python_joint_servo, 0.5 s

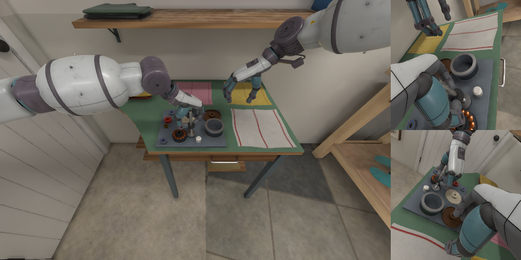R joints -19 139 37 95 -23 45 106, 754 -187 882, 0 0 -100, 9 100 0, 60, tips 21 18 153, 30 98 155, 6 98 154. L joints 117 45 -87 115 77 -59 22, 667 22 809, -13 4 -99, -61 79 11, 13, tips 24 -34 133, 26 -80 135, 8 -55 81. Torso joints 290. Base. Head 0 48. Camera 254 0 1238, 67 0 -74, 0 -100 0
right.servo_j([-0.331, 2.427, 0.652, 1.661, -0.401, 0.779, 1.850])
right.gripper.move(0.060)
right.move_thumb(0.021, 0.018, 0.153)
right.move_index(0.030, 0.098, 0.155)
right.move_middle(0.006, 0.098, 0.154)
left.servo_j([2.049, 0.778, -1.521, 2.008, 1.339, -1.038, 0.379])
left.gripper.move(0.013)
left.move_thumb(0.024, -0.034, 0.133)
left.move_index(0.026, -0.080, 0.135)
left.move_middle(0.008, -0.055, 0.081)
torso.move(0.290)
base.move(0.000, 0.000, 0.000)
head.move(0.001, 0.838)

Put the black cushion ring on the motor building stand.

right.gripper.move(0.061)
right.move_thumb(0.022, 0.018, 0.153)
right.move_index(0.030, 0.099, 0.155)
left.servo_j([2.033, 0.776, -1.525, 2.005, 1.321, -1.027, 0.379])
left.gripper.move(0.010)
left.move_thumb(0.024, -0.035, 0.132)
left.move_index(0.026, -0.076, 0.134)
head.move(-0.001, 0.838)
